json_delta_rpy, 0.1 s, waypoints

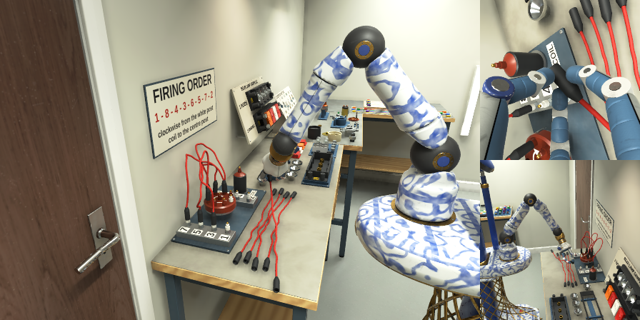R 535 -130 138, 33 -60 -73, -35 64 -69, 16, tips 0 -15 147, 15 8 149, -15 8 149. Base. Camera 271 894 623, 32 -87 -37, -94 -34 -3

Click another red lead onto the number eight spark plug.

{"arm": {"position": {"x": 45.4, "y": 56.2, "z": -22.4}, "rotation": {"roll": -1.0, "pitch": -0.4, "yaw": 6.3}, "grip": 0.01, "thumb": {"thumb_x": 0.0, "thumb_y": 0.1, "thumb_z": 0.0}, "index": {"index_x": -5.9, "index_y": -0.3, "index_z": -2.1}, "middle": {"middle_x": 5.7, "middle_y": -0.9, "middle_z": -1.9}}, "base": {"forward": 0.1, "left": 0.1, "turn_left": 0.0}}
